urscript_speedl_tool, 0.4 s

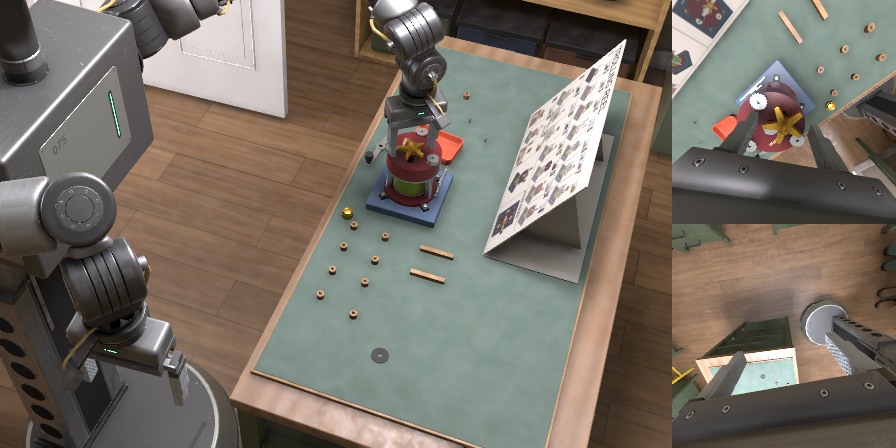R -232 960 569, 0 100 0, -96 0 27, 110. L 169 1234 1272, 0 100 0, -97 0 -26, 70. Base. Camera 1418, 1 76 65, 100 -2 0

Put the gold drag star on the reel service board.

speedl(in_tool([0.000, 0.000, 0.000, 0.00, 0.00, 0.00]), a=5) # right
rq_move(0) # right
speedl(in_tool([0.005, 0.001, 0.001, -0.01, 0.00, 2.05]), a=5) # left
rq_move(94) # left
set_base([0.000, 0.000, 0.000])
